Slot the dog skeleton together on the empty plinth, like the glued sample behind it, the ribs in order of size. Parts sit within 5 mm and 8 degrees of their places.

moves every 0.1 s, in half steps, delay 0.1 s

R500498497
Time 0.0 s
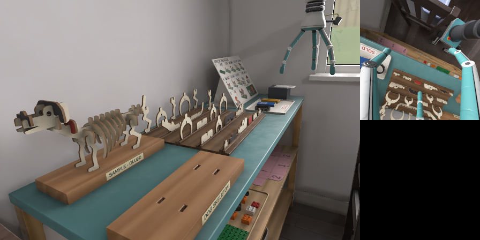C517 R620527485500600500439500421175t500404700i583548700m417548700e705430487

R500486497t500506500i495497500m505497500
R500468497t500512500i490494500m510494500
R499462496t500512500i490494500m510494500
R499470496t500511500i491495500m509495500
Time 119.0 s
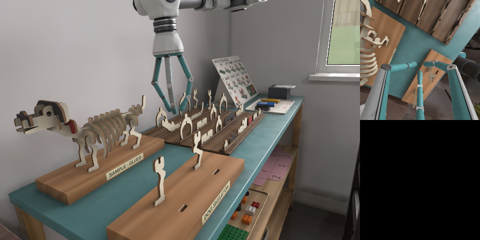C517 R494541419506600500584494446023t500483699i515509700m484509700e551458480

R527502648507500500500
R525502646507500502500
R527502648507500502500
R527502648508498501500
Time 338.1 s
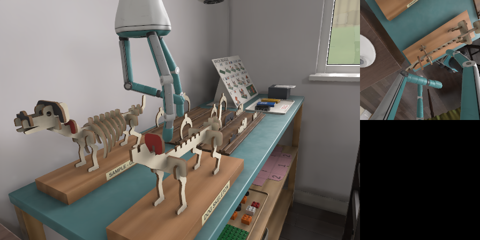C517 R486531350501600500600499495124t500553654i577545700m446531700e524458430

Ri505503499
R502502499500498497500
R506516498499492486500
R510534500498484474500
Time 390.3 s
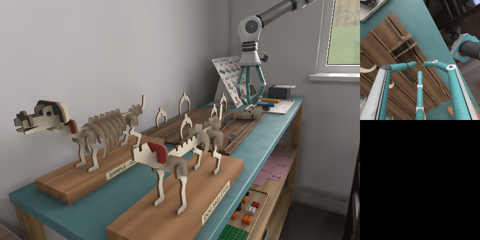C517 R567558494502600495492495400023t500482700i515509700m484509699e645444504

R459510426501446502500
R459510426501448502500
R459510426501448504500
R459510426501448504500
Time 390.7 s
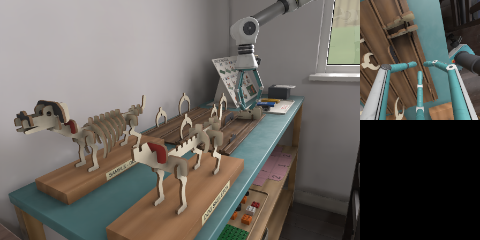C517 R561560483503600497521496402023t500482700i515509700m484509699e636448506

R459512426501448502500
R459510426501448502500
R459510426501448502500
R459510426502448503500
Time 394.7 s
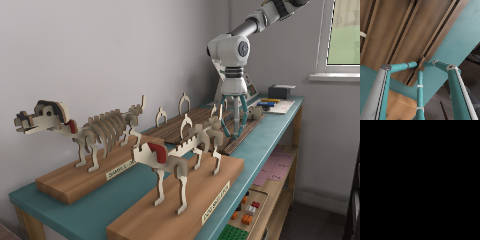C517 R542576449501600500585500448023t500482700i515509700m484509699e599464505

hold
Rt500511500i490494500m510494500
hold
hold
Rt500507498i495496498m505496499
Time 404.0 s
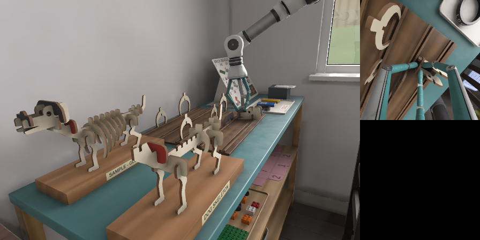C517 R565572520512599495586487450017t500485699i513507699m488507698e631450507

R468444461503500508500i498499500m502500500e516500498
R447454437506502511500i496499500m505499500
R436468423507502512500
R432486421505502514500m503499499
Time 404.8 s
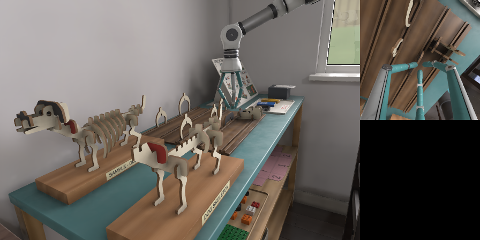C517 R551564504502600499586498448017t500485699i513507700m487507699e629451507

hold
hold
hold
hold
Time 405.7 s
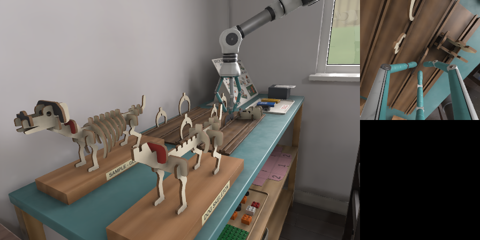C517 R549568501500600500586500448022t500482699i515509699m485509699e627452507

R503518498
hold
hold
hold
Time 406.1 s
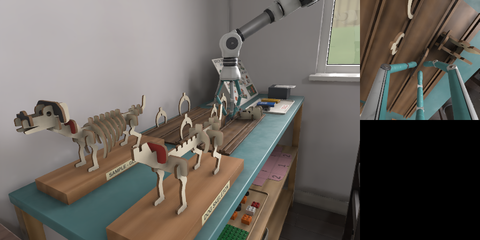C517 R549571501500600500586500449023t500482699i515509700m484509699e625452508

hold
Rt500511500i490494500m510494500
hold
Ri492496500
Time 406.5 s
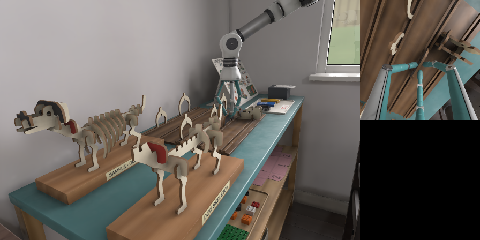C517 R549572501500600500586500448011t500489700i510506700m490506699e625453508

Rt500507499i494496499m505496500
Rt500510498i493494498m506494499
Rt500513497i493492497m507492498
Rt500516496i494491496m508491497
Rt500518494i494489495m508489495
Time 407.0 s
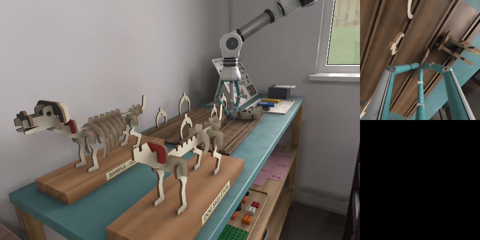C517 R549572501500600500586500448003t500491701i505505700m494505701e625452508

Rt500520492i494487494m508488494
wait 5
R503498498
hold
hold
R506476498
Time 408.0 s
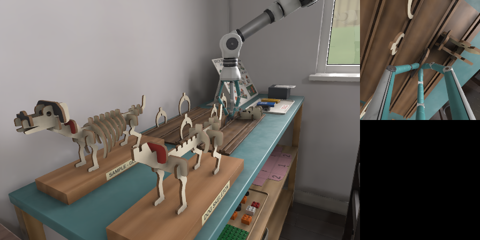C517 R549572501500600500586500448003t500492701i506505699m495505700e625452508

R510454500
R529426508498500497500
R555414516495500494500
R585418529494500489500e584472484
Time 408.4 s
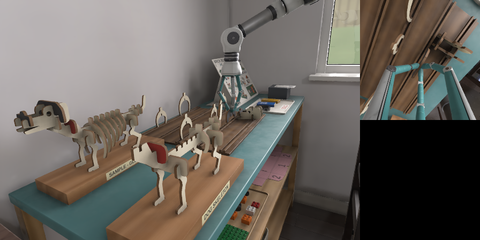C517 R551565502501600500586499448003t500492701i506505699m495505700e629451507

R606436538493500488500
R616462540492498486500
R612486538492498486500
R587510529494498489500
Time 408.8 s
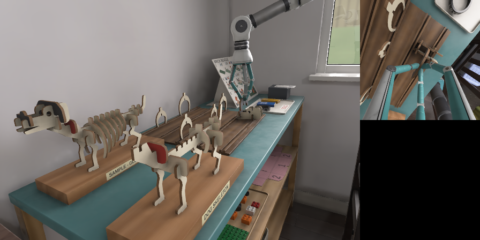C517 R567556508507600496586492449003t500492701i506505699m495505700e642446505

R559528518
R530526507498500497500
R512516503
hold
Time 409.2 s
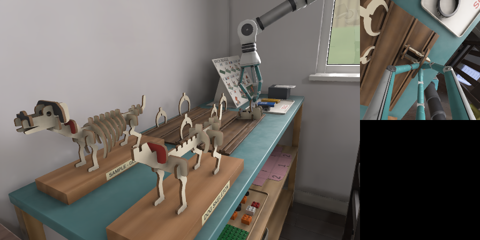C517 R577559512511599494586487450003t500492701i506505699m495505700e647443503

hold
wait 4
R498498497
hold
hold
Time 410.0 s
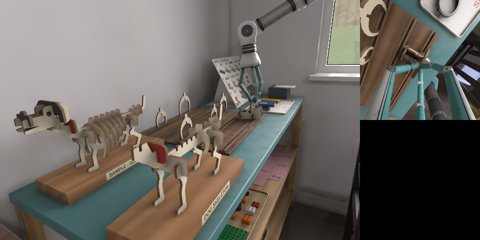C517 R577560512511599493585487450003t500492701i506505699m495505700e646444503

hold
hold
R502498499502502506500
R501498502501506512500
R503498500501506512500e524500492
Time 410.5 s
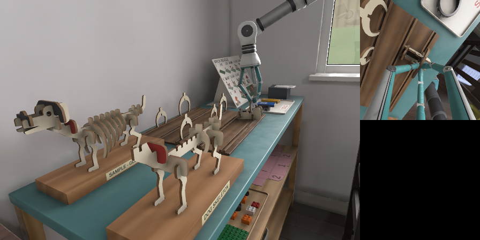C517 R576560512510599494585488449003t500492701i506505699m495505700e646444503

hold
hold
hold
hold
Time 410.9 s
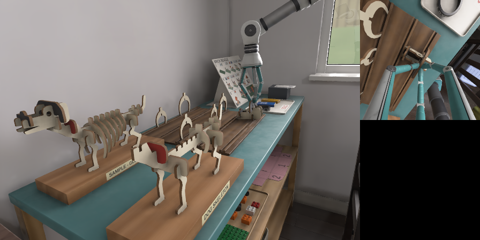C517 R576560512505600494585492447003t500492701i506505699m495505700e650443502

hold
R503498498502498503500
R503500498505498506500
R505502496
R504504495
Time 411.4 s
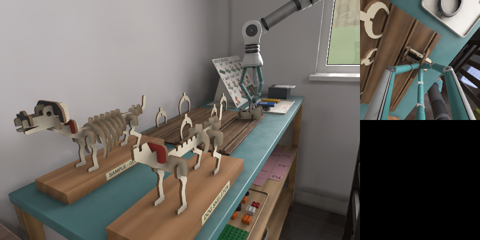C517 R577560513503600495585494448003t500492701i506505699m495505700e651443502

R502508496
R500510497
R502512496
R502512496
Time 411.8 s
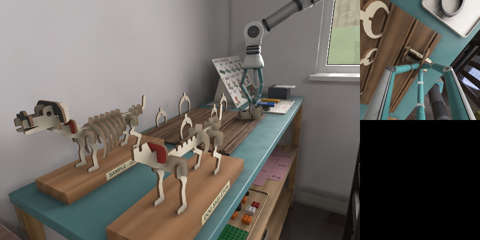C517 R577562512502600496585496448003t500492701i505505699m495505700e651443502

R503512498
R500514497
R500514497
R502514496t500502499i500497501m499497500
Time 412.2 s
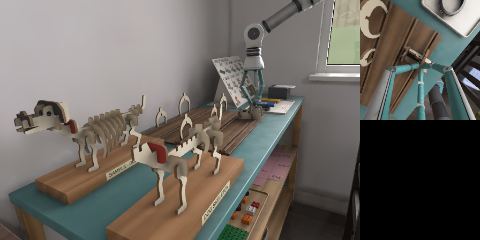C517 R577563512502600496585496448002t500492700i506506699m495506699e650443502

Rt500503498i499495501m498494500
R500508497t500505497i499493501m496492500
Rt500508496i498491500m496490500
Rt500511495i497489497m497488499
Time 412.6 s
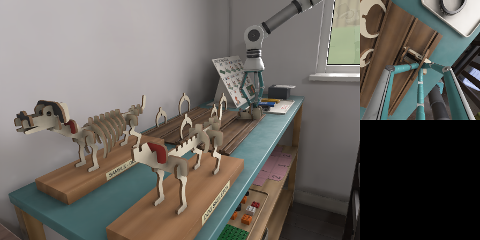C517 R577565512503600496585496448004t500490700i506505701m494505700e650443502

Rt500515495i497489496m498488499
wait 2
Rt500502500i500499500m500499500
Rt500499500i500500501m500499500
Ri501500500m499500500
Rt500498500i501500500m498500500
Rt500498500i502500500m497500500
Rt500497500i503500500m496500500
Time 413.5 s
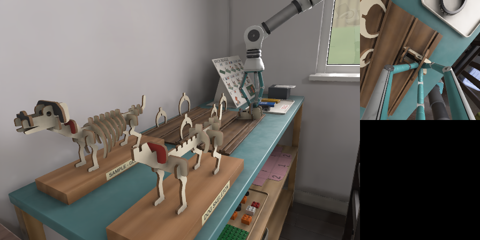C517 R577565512503600496585495448007t500488700i507506701m493506700e650443502

Rt500497499i508503499m493502499
Rt500499499i508502498
Ri508502499m494501500
hold
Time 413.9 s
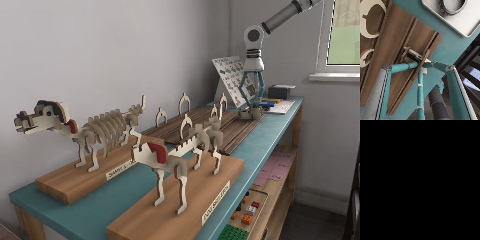C517 R577565512502600496585496448016t500485699i512507699m488508699e650443502

R500492497m496500501
R499482498
R495470496499498496500i501500501
R487464492496496485500i498499501m502499500
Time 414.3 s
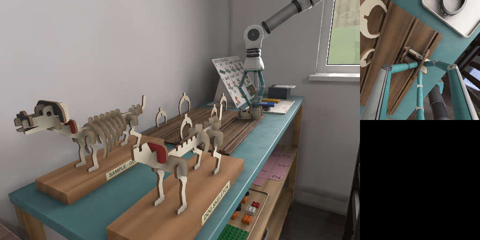C517 R577564512503600496585496448021t500485699i516508699m484508700e650443502

R483466490495496484500i497499500
R485478494496496485500i497499500m503499500
hold
Rm501500500
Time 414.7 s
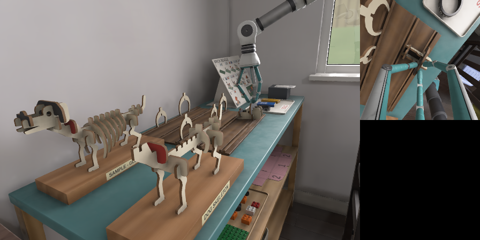C517 R575559511510599494586488450017t500485699i513507700m487507700e646444503

hold
hold
Rt500508500i493496500m507496500
hold
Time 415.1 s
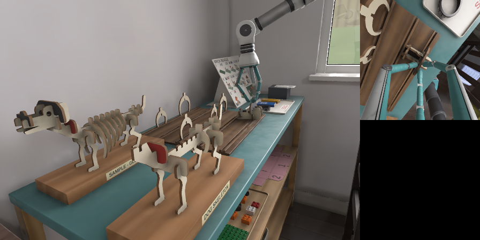C517 R575559512511599494586487450016t500486699i513507700m487507700e645444504

Ri494497500
hold
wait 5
R505500496501502502500
R506504495500504503500
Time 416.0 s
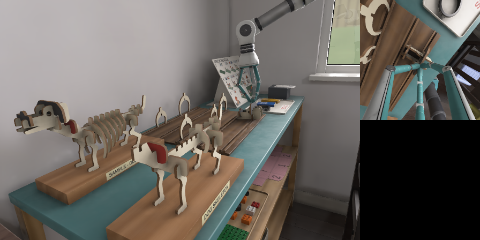C517 R575559512511599494586487450001t500493699i506503700m494503700e645444504

R508508494
R505508496e503510500
R505510496500502500500m501500500
R504512499t500501500
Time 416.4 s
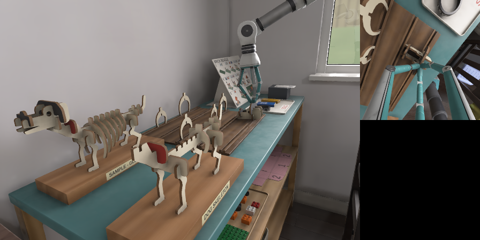C517 R576560511510599493585488449001t500493699i506503700m494503699e646444503

R504516499i499500499m501501501
R502512499i498499499m501501501
hold
Ri499499500m501501501
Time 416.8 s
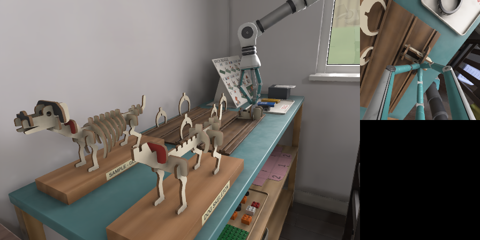C517 R576562511510599493585488448001t500493699i506504699m495503700e646445503

R502504499
Rm502500499
hold
Rm503499498
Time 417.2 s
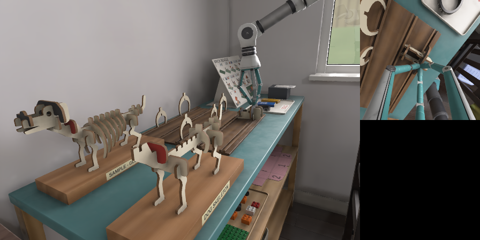C517 R576562511510599493585488448001t500493699i505503699m494504700e646445504

Ri501499501m502499499
R502504496m501500500
R502508496i502499502
R502512496i502500502
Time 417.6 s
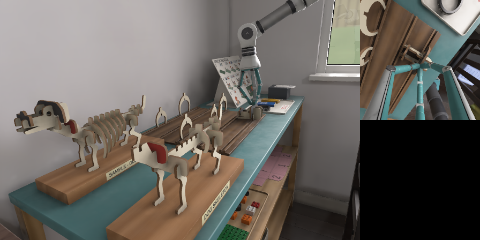C517 R576562511510599493585488448000t500493699i505503699m494503699e646445504

R503514498i502500502
R502514499i502501501m500499500
R503516498i502502501
Rm501499500
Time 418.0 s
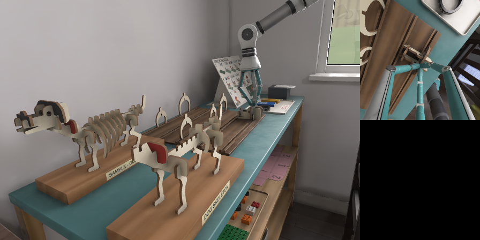C517 R576563511510599494585488448001t500493699i506502700m494504700e645445504

Ri502503501
R502512499i501504502m501498501
R502508499i500505503
Rm500497502
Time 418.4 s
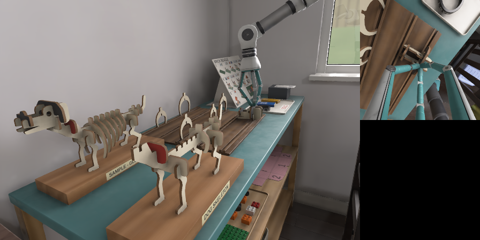C517 R576564511510599494585488448001t500493699i506503699m495504699e645445504

hold
hold
hold
R502502499
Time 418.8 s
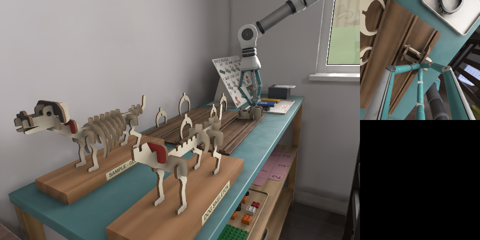C517 R576563511510599493585488448001t500493699i506503700m495504700e645445504

R504496499501500502500
R516494498508500511500
R528494494514498519500i500499498m500499498
R530496493513498518500i500496496m500500496
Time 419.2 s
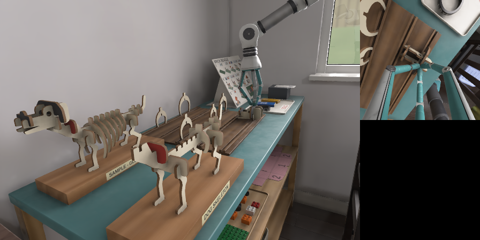C517 R577563511507600495585491448002t500493699i505506701m494502701e647444503

Ri500495497m501501497
Ri500499500m501500500
hold
R499498498501500502500i499500501
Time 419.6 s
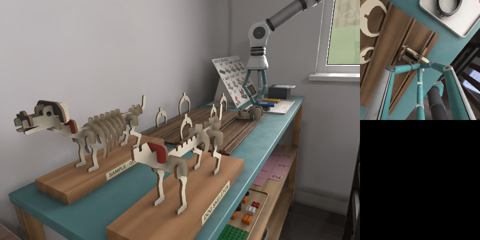C517 R579563511501600500586499449001t500493699i506503699m494504699e654441500

R500496497i499500501
hold
hold
Rt500487500i501501500m498501501
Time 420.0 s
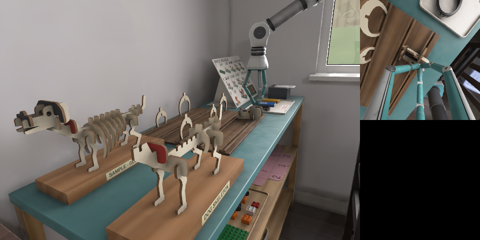C517 R580563511500600500586500449001t500493699i506503700m494503699e654441500

hold
Rt500488500m499501500
hold
hold
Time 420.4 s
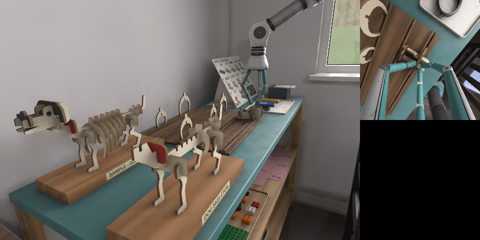C517 R579563511500600500586500449012t500479699i507504700m493504700e654441500

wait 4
R499506498
R496514498
R496518498
R496518498
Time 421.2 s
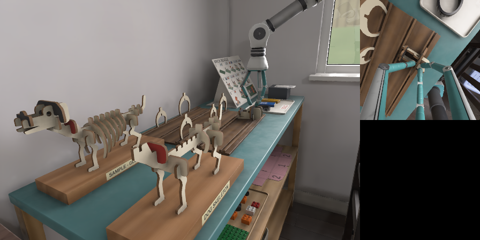C517 R579564511500600500586500449013t500478700i507504700m493504699e654441501

R499514498
R499508498
R499504498i501500500m498500501
Ri503500500m496500501
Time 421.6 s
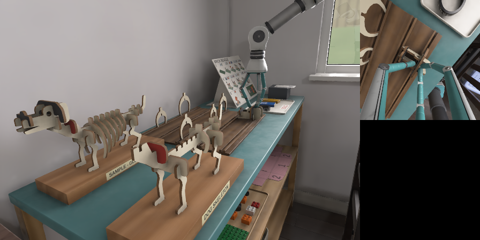C517 R579566511500600500586500448011t500478700i506504699m494504699e652442501

Ri505501500m495500502
Ri506501501m493501503
Ri507502502m491501504
Ri508502503m489501504
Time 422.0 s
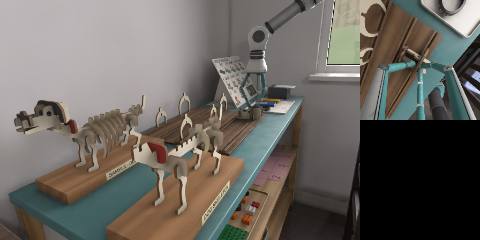C517 R579566511500600500586500449012t500478700i507504698m494504699e652442501

Ri508502504m487502504
Rt500513500i504500504m489500504
Rt500512500i501498503m489499504
Rt500512500i501497503m491498504
